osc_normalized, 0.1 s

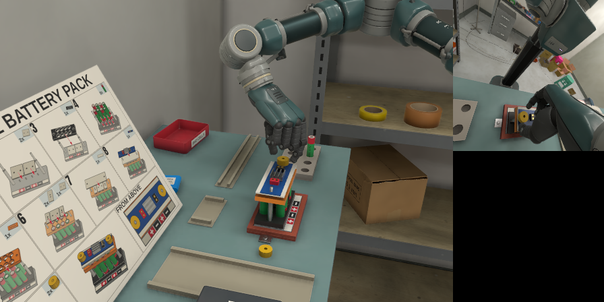R 454 -149 113, -1 -1 -100, -91 41 0, 20, tips 15 23 124, 15 71 126, 7 43 73, -10 40 62, -21 39 56. Base. Camera 289 666 517, 30 -85 -44, -94 -33 0

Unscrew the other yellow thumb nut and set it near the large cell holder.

[0.001, 0.005, -0.001, -0.002, -0.001, -0.321, 0.59, 0.000, 0.000, 0.000, 0.000, 0.000, 0.000, -0.006, 0.000, 0.007, 0.000, 0.000, 0.000, 0.000, 0.000, 0.000, 0.000, 0.000, 0.000]
